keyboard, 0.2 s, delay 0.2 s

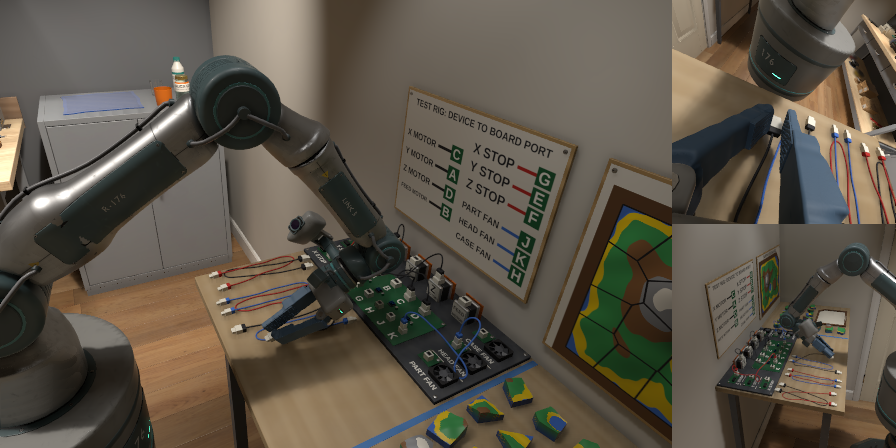R -92 579 629, -77 57 -28, -46 -20 86, 15. Base. Camera 628, 2 49 87, 100 -5 0

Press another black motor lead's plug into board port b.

> d48 r12 w7 i5 q1 l8 x14
